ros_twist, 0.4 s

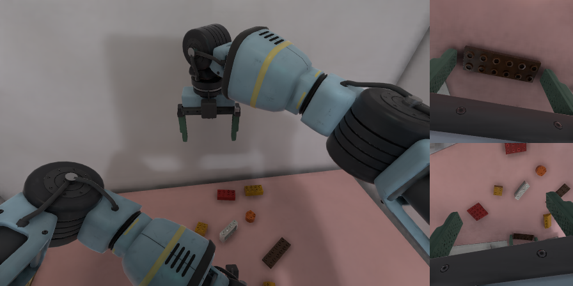R 594 -4 313, 0 0 -100, 0 -100 0, 110. L 257 -33 18, 0 0 -100, -35 -94 0, 110. Base. Camera 175 -3 633, 77 -3 -63, -3 -100 0

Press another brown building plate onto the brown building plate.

right_twist: {linear: {x: 0.000, y: 0.000, z: 0.000}, angular: {x: 0.00, y: 0.00, z: 0.00}}
right_gripper: {position: 0.110}
left_twist: {linear: {x: 0.001, y: 0.000, z: -0.010}, angular: {x: 0.00, y: 0.00, z: 0.00}}
left_gripper: {position: 0.110}
cmd_vel: {linear: {x: 0.000, y: 0.000}, angular: {z: 0.000}}
